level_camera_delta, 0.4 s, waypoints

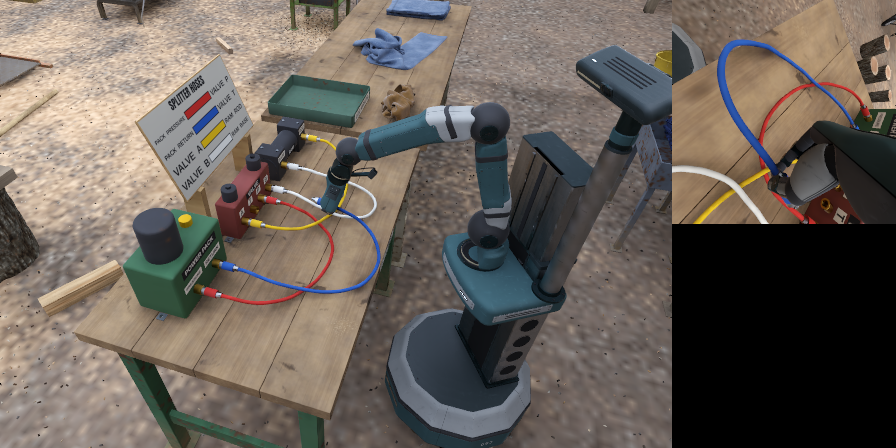R -14 931 1091, -9 77 63, -42 54 -73, 2, tips 15 34 124, 16 57 125, 6 44 63. Base. Camera 1872, 0 68 73, 100 0 0

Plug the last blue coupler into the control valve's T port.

R361550518509472499498t503531486i506469484m500500500 B500500500
